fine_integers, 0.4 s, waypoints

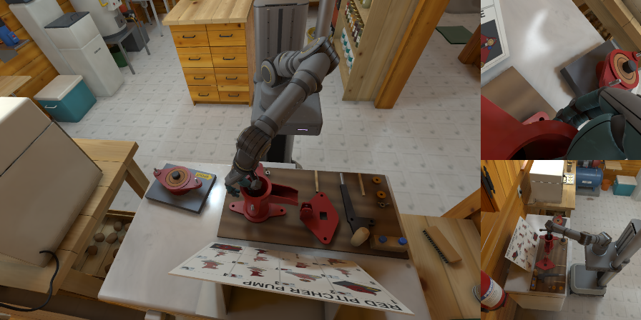R 527 -82 120, 0 33 -95, -2 -95 -33, 32, tips 13 17 105, 20 62 106, 5 62 105. Base. Camera 880 8 722, -61 -15 -78, -13 99 -9
52695,-8208,11984,-28101,337,67,3247,1258,1704,10452,2021,6220,10587,504,6201,10522,0,0,0

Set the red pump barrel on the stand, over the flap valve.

52625,-8177,11873,-28104,337,62,2246,1258,2203,10452,2021,5519,10487,504,5701,10522,10,-15,2
